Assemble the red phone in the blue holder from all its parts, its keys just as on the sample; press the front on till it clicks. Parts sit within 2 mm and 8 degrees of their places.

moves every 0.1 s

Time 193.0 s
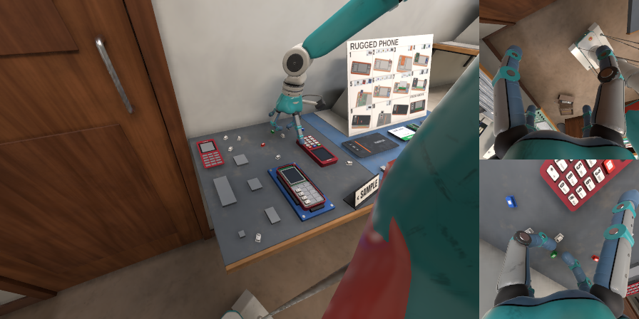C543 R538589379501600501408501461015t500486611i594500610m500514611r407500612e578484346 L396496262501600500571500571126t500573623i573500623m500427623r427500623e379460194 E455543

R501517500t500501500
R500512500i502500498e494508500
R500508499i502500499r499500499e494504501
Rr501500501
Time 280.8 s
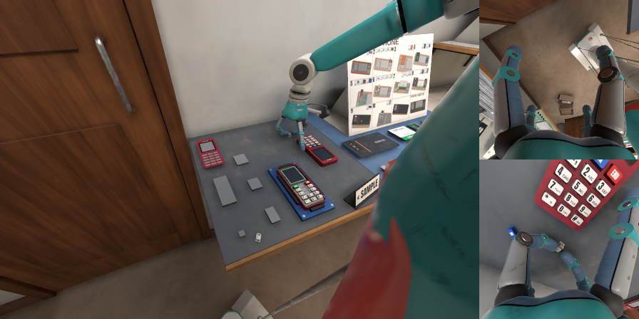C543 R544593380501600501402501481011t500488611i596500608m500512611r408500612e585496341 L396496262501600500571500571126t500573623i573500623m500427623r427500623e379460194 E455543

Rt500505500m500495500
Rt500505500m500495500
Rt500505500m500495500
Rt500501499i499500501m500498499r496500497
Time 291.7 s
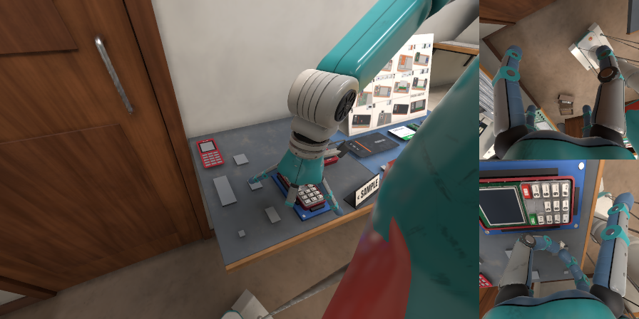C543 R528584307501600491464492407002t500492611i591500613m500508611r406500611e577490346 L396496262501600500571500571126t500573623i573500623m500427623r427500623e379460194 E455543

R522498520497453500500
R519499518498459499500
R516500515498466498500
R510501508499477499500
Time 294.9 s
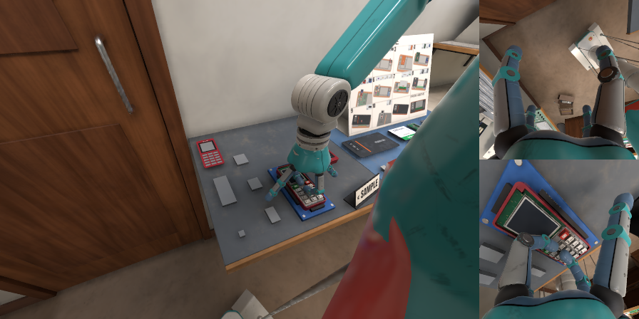C543 R537588316510599490535487407008t500489611i591500613m500510611r406500611e576484347 L396496262501600500571500571126t500573623i573500623m500427623r427500623e379460194 E455543

Rr498500498
Ri504500496
Rr497500497
Ri503500497
Rr497500497
Ri503500497r498500498
R501498500i503500497
R501495503
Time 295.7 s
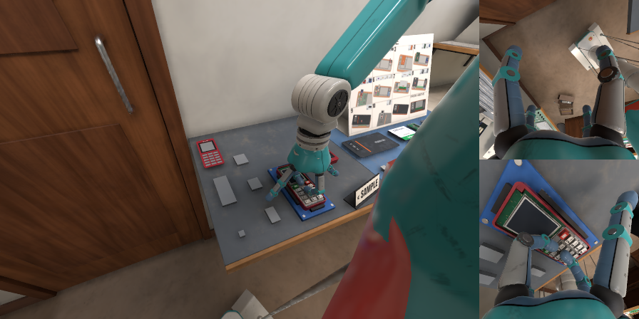C543 R537588316510599490535487407009t500489611i593500611m500511612r407500611e576484347 L396496262501600500571500571126t500573623i573500623m500427623r427500623e379460194 E455543

R502491508500502500500r498500498
R506490520501505501500
R509492534502509502500t500496500m500504499
R513496547502512502500t500494500m500506499r498500498
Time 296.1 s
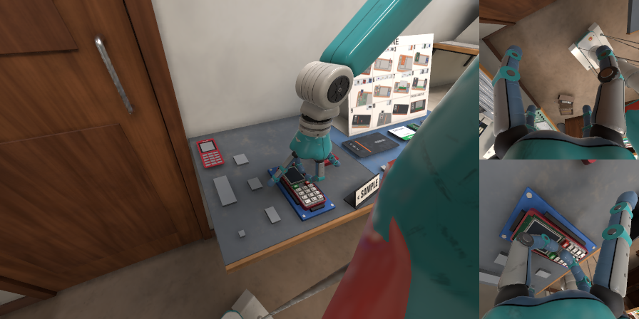C543 R540580323508599490528489405010t500488611i593500612m500512611r408500612e581474345 L397492259501600500570500571126t500573623i573500623m500427623r427500623e380456191 E455543

R515498555502514501500m500505500
R516499558503515501500r496500496
R515499559504515502500
R516499559504515502500e501495500
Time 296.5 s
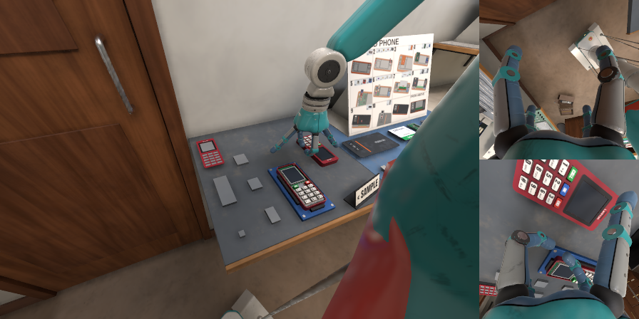C543 R546585351504600493506493400020t500483611i593500612m500516611r408500612e586473344 L396496262501600500571500571126t500573623i573500623m500427623r427500623e379460194 E455543

R516498559503515501500
R515498559504515501500
R516500556504514501500
R514501549503513501500
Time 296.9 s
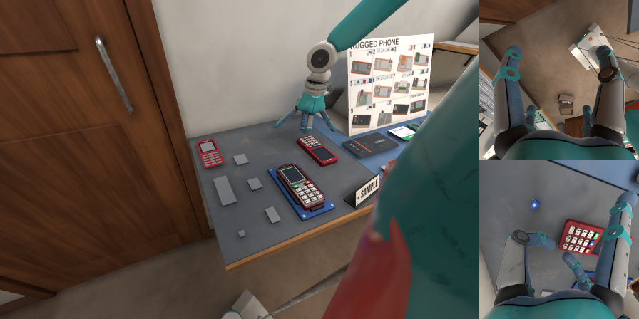C543 R553585377501600498483498401020t500483611i593500612m500516611r408500612e584475345 L396496262501600500571500571126t500573623i573500623m500427623r427500623e379460194 E455543

R511502539502510500500
R507505525502506500500
R504507512502503500500
R502504504501502500500
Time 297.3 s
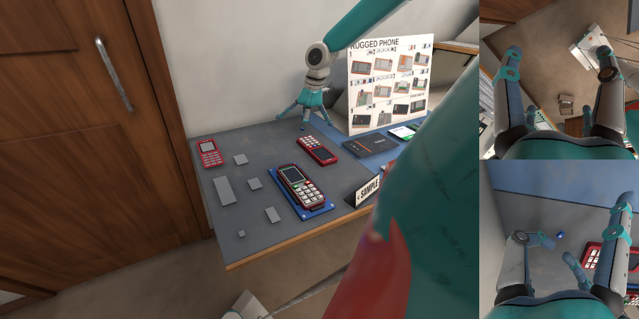C543 R556587389501600500473500404020t500483611i593500612m500516611r408500612e581481346 L396496262501600500571500571126t500573623i573500623m500427623r427500623e379460194 E455543

hold
hold
R502504499t500504500m500496500
R504509499t500501500i503500497m500499499r496500497
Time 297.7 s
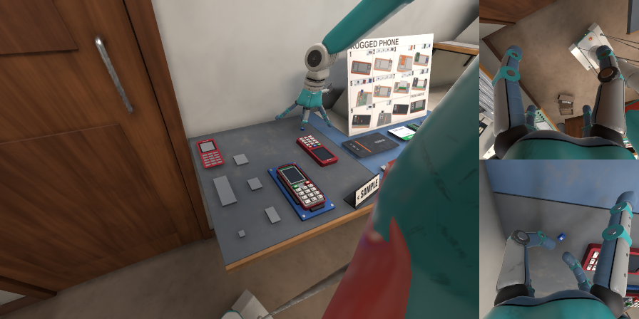C543 R556588389501600500472500404019t500484611i593500612m500516611r408500612e581482346 L396496262501600500571500571126t500573623i573500623m500427623r427500623e379460194 E455543

R504511499t500503500m500497500r496500496
R503509498t500501500m500499499r497500497
R501506499t500501500i503500497r499500499
R501504500i504500497m500499500r499500499
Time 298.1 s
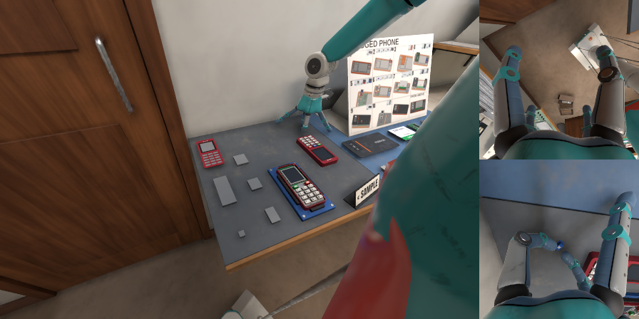C543 R558593389501600500472500404014t500486611i592500612m500514611r405500609e580486346 L396496262501600500571500571126t500573623i573500623m500427623r427500623e379460194 E455543

Ri503500497r500500501
R500499499i504500497r499500500
Rt500501500i502500498r501500501
Rt500505500i503500497m500495500r500500499
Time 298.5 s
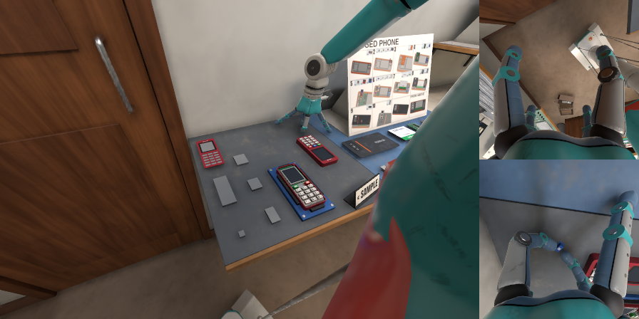C543 R557594389501600500472500404014t500486611i593500611m500513611r405500609e580487346 L396496262501600500571500571126t500573623i573500623m500427623r427500623e379460194 E455543

Ri503500497r499500499
Rt500505500m500495500
Rt500505500m500495500
Rt500505500m500495500
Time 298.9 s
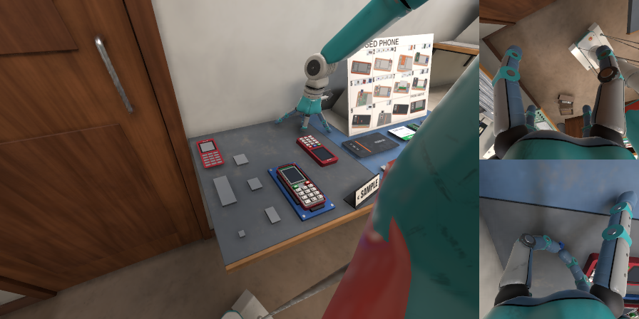C543 R557594389501600500472500404004t500491611i593500612m500509611r404500608e580486346 L396496262501600500571500571126t500573623i573500623m500427623r427500623e379460194 E455543

Rt500503500m500497500
Rt500500499i503500497m500498498r501500501
Ri503500498r502500502
hold
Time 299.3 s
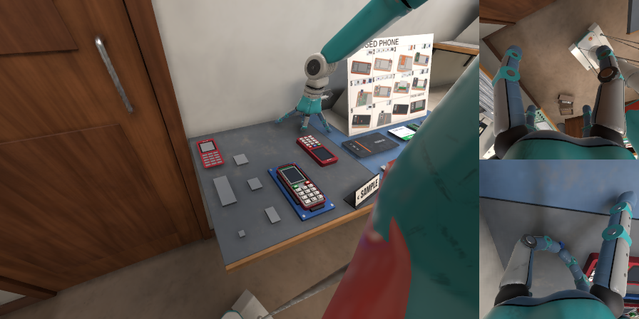C543 R557593389501600500472500404002t500492612i593500612m500508612r404500609e580486346 L396496262501600500571500571126t500573623i573500623m500427623r427500623e379460194 E455543

Ri502500498r502500502
hold
R501495500i499500501m500499499
R501490500
